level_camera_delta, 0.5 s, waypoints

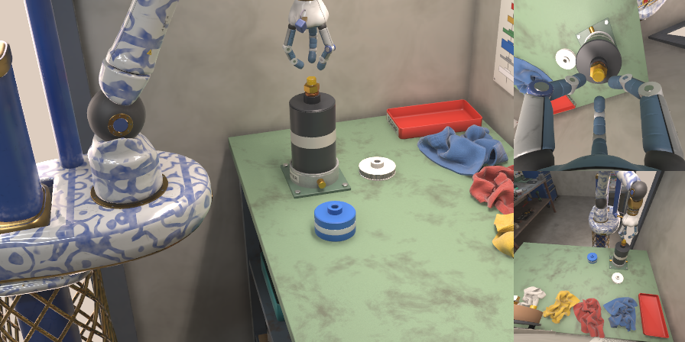R 81 618 1583, 1 100 1, -73 0 69, 35, tips 0 -30 146, 20 12 145, -20 12 145. Base. Camera 926, -3 49 87, 100 7 0

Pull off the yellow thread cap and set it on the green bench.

R502534498500500500501t500503501i500500502m500500502 B500500500
